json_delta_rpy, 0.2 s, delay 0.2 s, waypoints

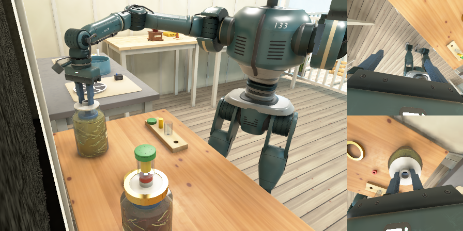R 540 -455 209, 1 0 -100, 17 -99 0, 29. L 331 253 437, 0 0 -100, 0 -100 0, 110. Base. Camera 1072 226 568, -76 -46 -45, -53 85 2

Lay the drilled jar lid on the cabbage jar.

{"right": {"position": {"x": -0.1, "y": -0.1, "z": -0.4}, "rotation": {"roll": 0.5, "pitch": 0.6, "yaw": 0.0}, "grip": 0.38}, "left": {"position": {"x": -0.1, "y": 0.1, "z": -0.4}}, "base": {"forward": -0.5, "left": 0.0, "turn_left": 0.0}}
